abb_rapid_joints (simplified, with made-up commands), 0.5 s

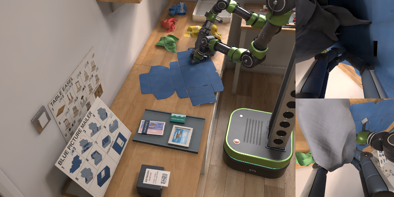R joints 0 -7 124 -8 -83 -106, 499 -168 190, 31 50 -81, -49 81 32, 0, tips 0 -8 145, 12 2 146, -12 3 148. L joints -34 9 78 -19 -69 -35, 557 -88 29, 50 -55 -67, 6 79 -61, 0, tips 0 1 143, 12 -6 147, -12 -4 147. Torso joints 683. Base. Camera 186 1494 1221, 31 -65 -70, -93 -35 -10
T_ROB_R: MoveAbsJ [0.3,-7.0,124.4,-7.9,-83.4,-106.5], v10, fine, tool0;
T_ROB_R: g_MoveTo 0.0;
T_ROB_R: Set_thumb [0.0,-8.2,144.9];
T_ROB_R: Set_index [11.5,2.5,146.3];
T_ROB_R: Set_middle [-11.5,3.1,147.7];
T_ROB_L: MoveAbsJ [-34.0,8.8,77.6,-19.5,-69.1,-35.3], v10, fine, tool0;
T_ROB_L: g_MoveTo 0.0;
T_ROB_L: Set_thumb [0.0,1.0,142.6];
T_ROB_L: Set_index [11.5,-6.1,146.7];
T_ROB_L: Set_middle [-11.5,-4.4,146.7];
Set_torso [682.8];
Set_base [0.0,0.0,0.0];

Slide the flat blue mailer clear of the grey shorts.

T_ROB_R: MoveAbsJ [0.4,-6.6,124.1,-7.8,-83.5,-106.6], v10, fine, tool0;
T_ROB_R: Set_thumb [0.0,13.8,132.0];
T_ROB_R: Set_index [11.5,-15.5,136.4];
T_ROB_R: Set_middle [-11.5,-17.0,136.5];
T_ROB_L: MoveAbsJ [-34.1,9.6,73.4,-20.0,-66.3,-34.2], v40, fine, tool0;
T_ROB_L: Set_thumb [0.0,3.0,143.7];
T_ROB_L: Set_index [11.5,-1.7,145.2];
T_ROB_L: Set_middle [-11.5,-1.3,146.0];
Set_torso [681.9];
Set_base [-0.1,0.0,0.0];
